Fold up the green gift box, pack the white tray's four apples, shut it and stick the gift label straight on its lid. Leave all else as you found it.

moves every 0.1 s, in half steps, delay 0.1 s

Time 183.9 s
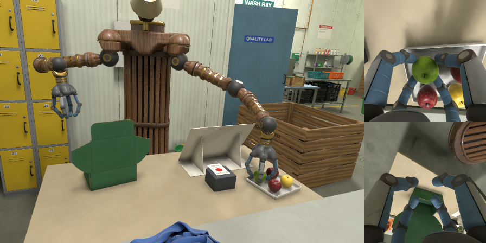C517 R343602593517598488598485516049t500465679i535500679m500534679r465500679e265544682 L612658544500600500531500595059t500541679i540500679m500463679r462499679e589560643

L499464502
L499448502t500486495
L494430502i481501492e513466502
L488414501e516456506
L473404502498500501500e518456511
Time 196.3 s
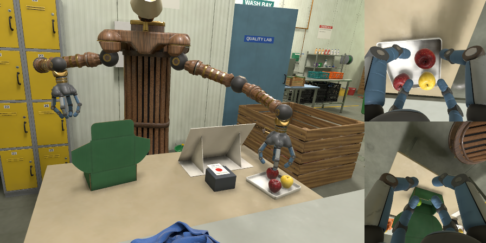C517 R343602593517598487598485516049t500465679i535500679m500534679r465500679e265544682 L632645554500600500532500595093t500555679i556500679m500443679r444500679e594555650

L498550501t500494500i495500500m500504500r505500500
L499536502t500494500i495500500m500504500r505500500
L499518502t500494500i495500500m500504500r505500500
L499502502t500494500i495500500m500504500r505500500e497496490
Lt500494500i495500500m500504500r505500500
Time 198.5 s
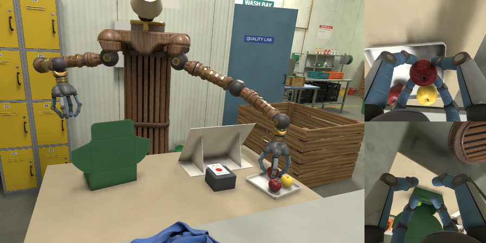C517 R343602593517598488598485516049t500465679i535500679m500534679r465500679e265544682 L632655555500600500531500595056t500532678i538499678m499457678r463500678e592559648

L492422502
L483406499e518454513
L462400497499500498500e521450521
L439402497498500494500e521454523
L417408495498500494500e516460518
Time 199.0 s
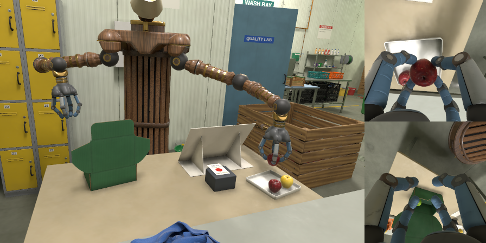C517 R343602593517598488598485516049t500465679i535500679m500534679r465500679e265544682 L628634554502600499531500595056t500532678i538499678m499457678r463500678e598549654

L400414492498502492500e510464514
L389422491496502493500e507466502
L383430491496500493500e502470493
L378436490497500490500e496474478
L374440489497500490500e490474465
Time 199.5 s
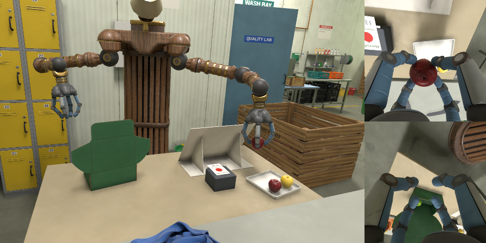C517 R343602593517598488598485516049t500465679i535500679m500534679r465500679e265544682 L601612552510599496532501595056t500532678i538499678m499457678r463500678e601539659

L372444490498500492500e485472456
L372448490498500492500e483470449
L370454490497502490500e476470438
L369454493497502490500e470472434
L369454493495500491500e462476426
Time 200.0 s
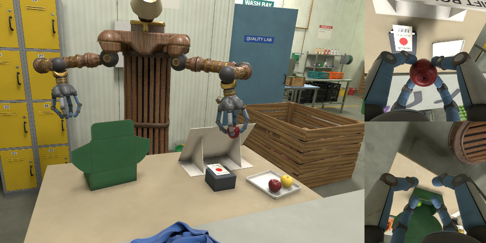C517 R343602593517598488598485516049t500465679i535500679m500534679r465500679e265544682 L563595548522597492532501595056t500532678i538499678m499457678r463500678e596529645

L367464495495500491500e456478419
L366468498497500490500e449476417
L368474503497500490500e439476414
L366478506497502490500e429448413
L365486510497502490500t500487494m502522491e421440415
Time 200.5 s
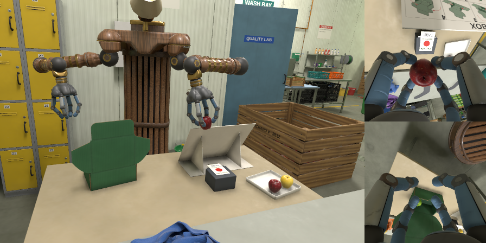C517 R343602593517598488598485516049t500465679i535500679m500534679r465500679e265543682 L530587547531594488532501595056t500532678i538499678m499457678r463500678e585523627

L367492514498500492500e409432418
L367500516498500492500e395424420
L368508518496500493500e390450424
L368512518496500495500e385480427
L370518513498502494500e376480434
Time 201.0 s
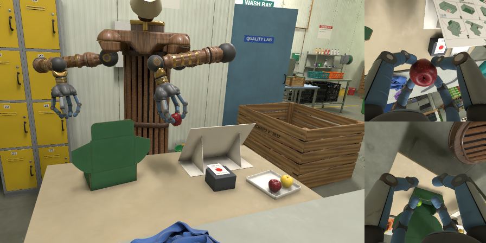C517 R343602593517598488598485516049t500465679i535500679m500534679r465500679e265544682 L492587550540590485533501595056t500533678i538500678m500457678r463500678e558505604

L372524510498502494500e370490440
L371528509496500495500e372516446
L374534504497500497500e369534453
L377540494499502496500e368542462
L382548487499502496500e371550471
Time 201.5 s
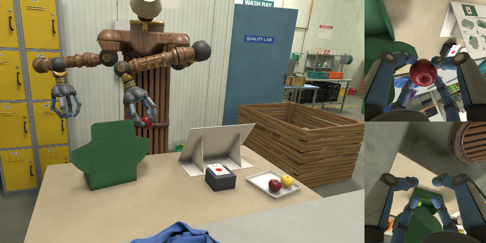C517 R343602593517598488598485516049t500465679i535500679m500534679r465500679e265544682 L456594552546587483533501594056t500533678i539500678m500457678r463500678e522506588

L386558479498500499500e369556480
L397568474498500499500e378562490
L416580470498502499500e398564499
L437590470e415564502
L470592475496502501500e445564506
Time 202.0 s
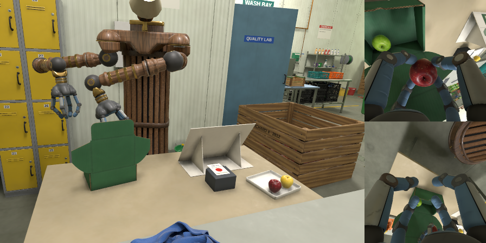C517 R342602593517598488598485516049t500465679i535500679m500534679r465500679e265544682 L425612546549585483532500595056t500533678i539500678m500457678r463500678e487521583

L497588484e474556505
L510554491e497536503
L508514498
hold
hold
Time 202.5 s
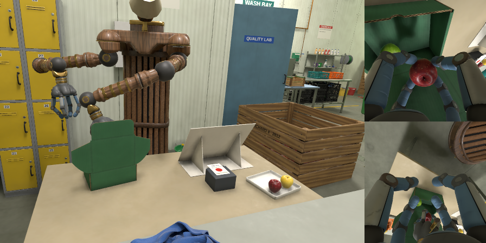C517 R343603593517598488598485516049t500465679i535500679m500534679r465500679e265544682 L421630541549585482533501594056t500533678i539500678m500457678r463500678e480532584

hold
hold
L504498501
L507500502
hold
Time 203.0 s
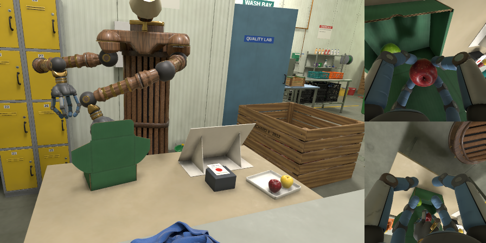C517 R343602593517598488598485516049t500465679i535500679m500534679r465500679e265544682 L421630541549585481533501594056t500533678i539500678m500457678r463500678e480532584

hold
hold
L512528497
L521562494t500487495i479499491m502521492r518501493
L525580493e495548506
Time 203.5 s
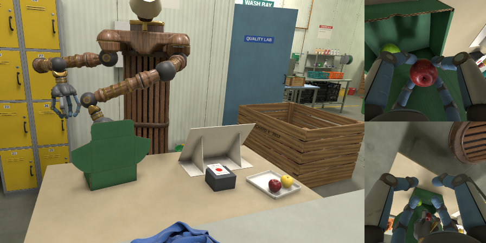C517 R343602593517598487598485516049t500465679i535500679m500534679r465500679e265544682 L423633541549585481533501594056t500533678i539500678m500457678r463500678e481534584

L525580493e492544507
L521572494e494544508
L516560497e494540508
L513542500
L510526499
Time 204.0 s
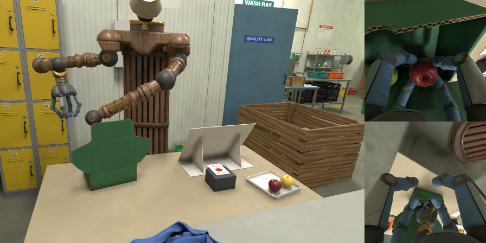C517 R343602593517598488598485516049t500465679i535500679m500534679r465500679e265544682 L429655539549585482533501594056t500533679i538500678m500458678r463500678e480547586

L508516500
L504508501
L502502501
hold
hold
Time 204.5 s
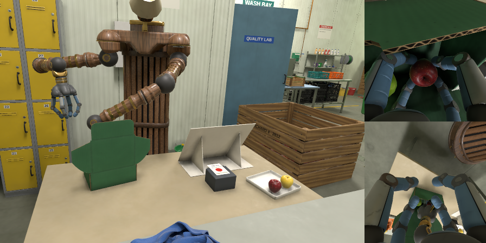C517 R343602593517598487598485516049t500465679i535500679m500534679r465500679e265544682 L430658538549585481533501594056t500533679i538499678m499458678r462501678e481549587

L501500502t500493497i489500496m502511496r510500496
L501496502t500499500i500500501m500501500r501500500
L499488502t500501500i501500500m500499500r499500500
L495474506t500502500i501500500m500499500r499500500
L488448508i501500499m500499500r498500500e494470495
L482424509t500502499i502500499m500498499r497500499e492456494
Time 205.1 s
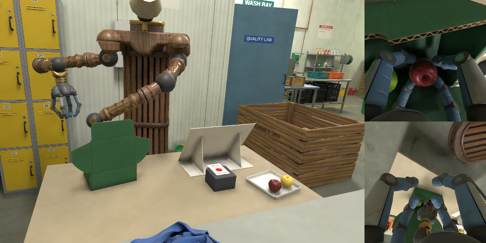C517 R343603593517598488598485516049t500465679i535500679m500534679r465500679e265544682 L429655539549585481533502594061t500535679i541500679m499455679r461500678e481548586

L475396514t500512499i508500499m500491499r491500500e494444493
L473380516t500517500i514500500m500486500r486500500e494438493
L482386516t500518501i515500501m501485501r484500501e501438496
L500400521501500502500i509500501m501491501r490500501e513444494
Re501500496 L531408528501500504500m500497500e550444494
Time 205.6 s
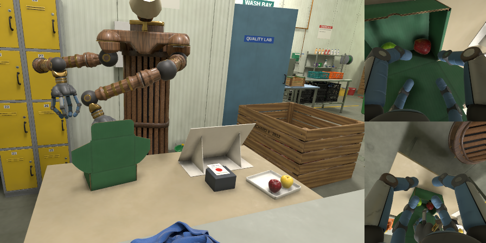C517 R343602593517598488598485516049t500465679i535500679m500534679r465500679e265544682 L422626542548585481534502594093t500553679i554500679m500441679r446500679e482531584

L561412538500500506500t500502500m500502500e584440496
L588422543500500506500m500503500e607442502
L605432544500500508500m500503500e622450510
L616442539500498508500e631456520
L622452533500498506500e632460530
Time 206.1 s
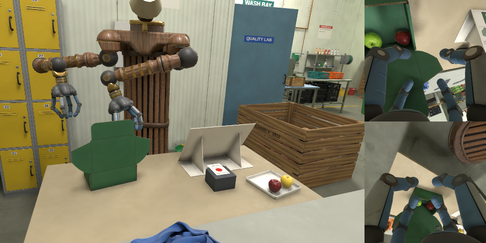C517 R343602593517598487598485516049t500465679i535500679m500534679r465500679e265544682 L443604552541588478535506594095t500557679i556500679m500443679r443500679e509514584

L627460521502500506500e628466540
L630464510502500506500e629470550
L631468499501498504500e621472556
L633472492501498502500e612474563
L631474485501500502500e605480567
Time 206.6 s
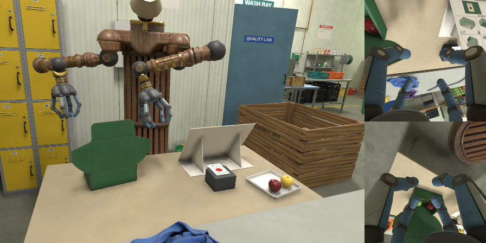C517 R343602593517598487598485516049t500465679i535500679m500534679r465500679e265544682 L478594555536591478534509593094t500557679i556500679m500443679r443500679e546503597

L631478478501500502500e593484569
L631484476501498502500e585486571
L630488474499498502500e577496569
L629492472499500502500e570500569
L629498472e563504567
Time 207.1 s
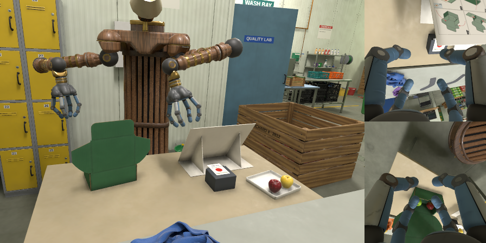C517 R343602593517598487598485516049t500465679i535500679m500534679r465500679e265544682 L514590548534592478534510594094t500557679i556500679m500443679r443500679e572499618

L630506474499500502500e559512566
L629514477497500505500e552518562
L629524479497500505500e546524557
L628530481497500505500e544532556
L627536484497500505500e537536549
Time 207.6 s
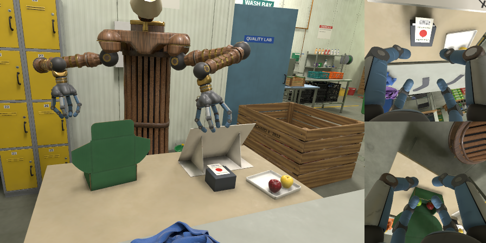C517 R343602593517598487598485516049t500465679i535500679m500534679r465500679e265544682 L550594541529593478534512593094t500557679i556500679m500443679r443500679e589502637

L623540487497500505500e532538545
L621544487498500507500e525540536
L621550487498500507500e522546531
L619554486497502505500e517552524
L614558485497502505500e511554516
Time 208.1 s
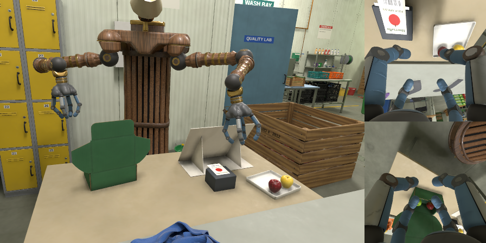C517 R343602593517598487598485516049t500465679i535500679m500534679r465500679e265544682 L584606537523595477534515593094t500557679i556500679m500443679r443500679e597513649

L608566485497500505500e506562505
L601572483497500503500e499566496
L590576480496500501500e492564479
L573584481499500502500e484568475
L552584479e478566469
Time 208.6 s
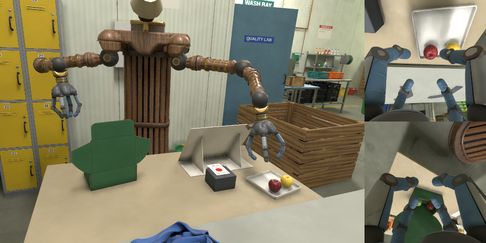C517 R343602593517598487598485516049t500465679i535500679m500534679r465500679e265544682 L613627532518595476534517593094t500557679i556500679m500443679r443500679e599529650

L532580480498498499500e476558461
L511550488
L499512496
hold
hold
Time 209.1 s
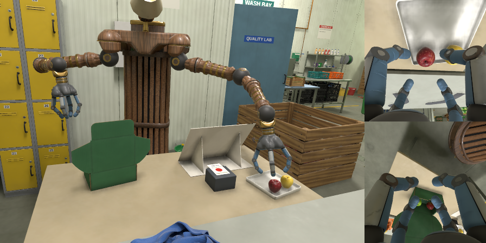C517 R343602593517598488598485516049t500465679i535500679m500534679r465500679e265544682 L620641528518595475533518593094t500557679i556500679m500443679r443500679e595541645

hold
hold
L496498499
L494498500
L494498500
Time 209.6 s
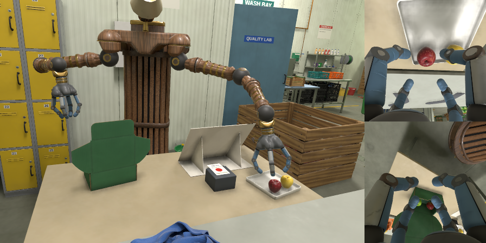C517 R343602593517598488598485516049t500465679i535500679m500534679r465500679e265544682 L619640528518595475533518593094t500557679i556500679m500443679r443500679e595541645

hold
hold
L501502502t500499500i499500500r501500500
L510524497t500494500i494500500m500505500r505500500
L518548491
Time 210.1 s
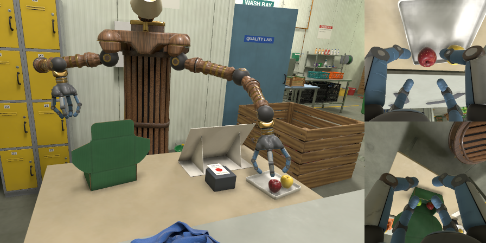C517 R343602593517598487598485516049t500465679i535500679m500534679r465500679e265544682 L619641528518595475533518593094t500556679i556500679m500443679r444500679e595541644

L517560487t500494500i495500500m500505500r505500500
L513560486t500494500i494500500m500505500r505500500e468540463
L509548489t500494500i495500500m500505500r505500500
L507534494t500494500i494500500m500505500r505500500
L501516498t500494500i494500500m500505500r505500500
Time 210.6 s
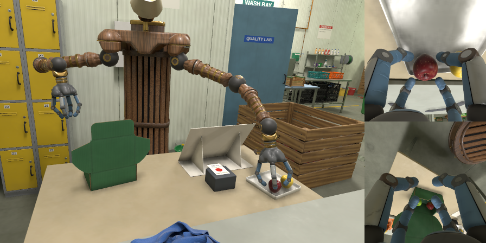C517 R343602592517598488598485516049t500465679i535500679m500534679r465500679e265544682 L624657524518595475533518593076t500546679i547500679m500451679r452500679e588552637

Lt500494500i494500500m500505500r505500500
Lt500494500i494500500m500505500r505500500
Lt500494500i494500500m500505500r505500500
Lt500494500i494500500m500505500r505500500
Lt500499500i494500500m500505500r505500500
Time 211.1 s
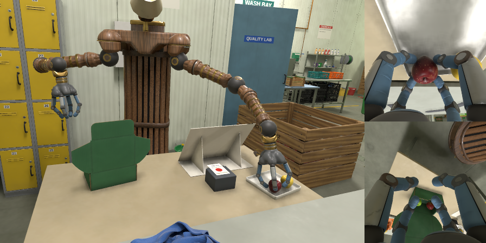C517 R343602593517598487598485516049t500465679i535500679m500534679r465500679e265544682 L624658524518595475533518593060t500537679i539499679m500458679r459500679e587553636

Lt500500499i500501499m501500500r505500500
Lt500494498i494501497m500505498r505500498
Lt500488496i486500494m500512495r512499495
Lt500483493i478500491m500520492r519499491
Lt500484493i477501490m500522491r520500491
L501496504
